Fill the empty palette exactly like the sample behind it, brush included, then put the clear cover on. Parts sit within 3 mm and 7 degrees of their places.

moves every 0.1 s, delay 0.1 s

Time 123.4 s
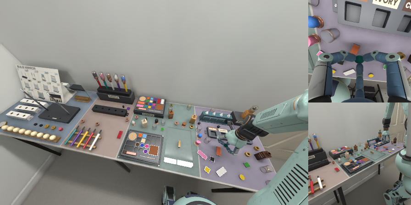C548 R605661303501600500586499449020t500481632i515508632m484509632e576524268

R448500499500491501500
R448500499500490501500
R448500499500490501500
R448500500500490501500
R448500500500490501500
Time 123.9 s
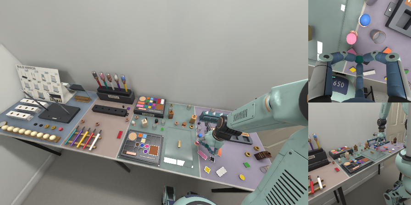C548 R576661303501600500594499466020t500481632i515508632m484509632e563520267

R447500499500490501500
R448500499500489501500
R447500500500489501500
R448500500500490501500
R447500499500490501500
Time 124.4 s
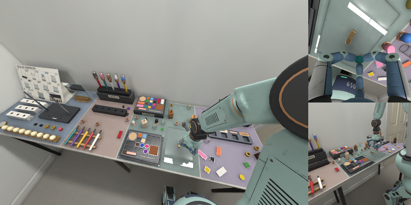C548 R547661303501600500599499485020t500481632i515508632m484509632e550519267

R448500499500490501500
R447500500500490501500
R447501500500490501500t500502499i497497497
R447501500500491501500
R447501500499491501500
